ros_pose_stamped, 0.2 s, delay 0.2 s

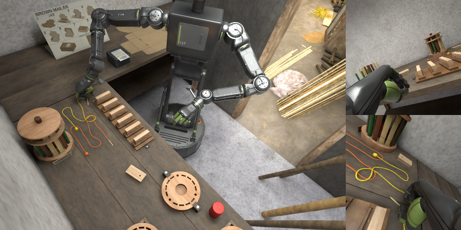R 428 -529 22, 0 2 -100, 67 -74 -1, 6, tips 17 32 107, 18 62 108, 7 44 74, -10 40 66, -21 39 59. L 497 5 74, 40 -49 -78, -77 28 -57, 0, tips 16 -41 124, 24 -50 125, 6 -50 125, -10 -41 60, -22 -40 55. Base. Camera 1202 59 1001, -63 -6 -77, -20 97 9
right_pose: {position: {x: 0.4280, y: -0.5288, z: 0.0221}, orientation: {x: -0.933, y: -0.361, z: -0.002, w: 0.007}}
right_gripper: {position: 0.0058}
right_thumb: {thumb_x: 0.0174, thumb_y: 0.0320, thumb_z: 0.1065}
right_index: {index_x: 0.0180, index_y: 0.0622, index_z: 0.1075}
right_middle: {middle_x: 0.0065, middle_y: 0.0436, middle_z: 0.0743}
right_ring: {ring_x: -0.0096, ring_y: 0.0402, ring_z: 0.0661}
right_little: {little_x: -0.0210, little_y: 0.0386, little_z: 0.0592}
left_pose: {position: {x: 0.4971, y: 0.0054, z: 0.0742}, orientation: {x: -0.498, y: 0.800, z: -0.332, w: 0.041}}
left_gripper: {position: 0.0000}
left_thumb: {thumb_x: 0.0155, thumb_y: -0.0415, thumb_z: 0.1236}
left_index: {index_x: 0.0236, index_y: -0.0503, index_z: 0.1254}
left_middle: {middle_x: 0.0059, middle_y: -0.0496, middle_z: 0.1246}
left_ring: {ring_x: -0.0096, ring_y: -0.0412, ring_z: 0.0602}
left_little: {little_x: -0.0216, little_y: -0.0401, little_z: 0.0545}
base: {forward: 0.0000, left: 0.0000, turn_left: 0.000}

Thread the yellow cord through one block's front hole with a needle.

right_pose: {position: {x: 0.4275, y: -0.5276, z: 0.0015}, orientation: {x: -0.932, y: -0.361, z: 0.001, w: 0.003}}
right_gripper: {position: 0.0057}
right_thumb: {thumb_x: 0.0175, thumb_y: 0.0318, thumb_z: 0.1062}
right_index: {index_x: 0.0180, index_y: 0.0622, index_z: 0.1076}
right_middle: {middle_x: 0.0065, middle_y: 0.0436, middle_z: 0.0737}
right_ring: {ring_x: -0.0097, ring_y: 0.0403, ring_z: 0.0655}
right_little: {little_x: -0.0214, little_y: 0.0388, little_z: 0.0590}
left_pose: {position: {x: 0.4974, y: 0.0053, z: 0.0740}, orientation: {x: -0.498, y: 0.800, z: -0.332, w: 0.041}}
left_thumb: {thumb_x: 0.0159, thumb_y: -0.0435, thumb_z: 0.1225}
left_index: {index_x: 0.0233, index_y: -0.0486, index_z: 0.1248}
left_middle: {middle_x: 0.0058, middle_y: -0.0485, middle_z: 0.1240}
left_little: {little_x: -0.0213, little_y: -0.0401, little_z: 0.0546}
base: {forward: -0.0001, left: 0.0000, turn_left: 0.000}
